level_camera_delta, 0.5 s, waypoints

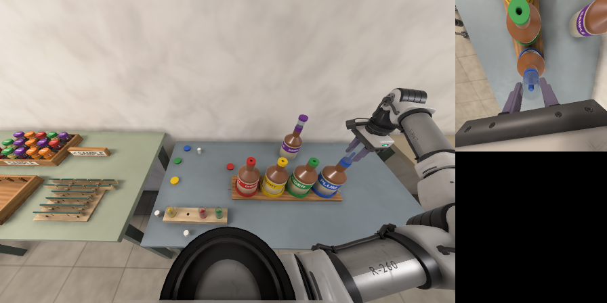R 488 443 387, 0 100 0, -5 0 100, 35. Base. Head 0 48. Camera 1464, 0 74 67, 100 0 0

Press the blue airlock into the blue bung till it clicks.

R500524500499499500491 B500500500 E500500
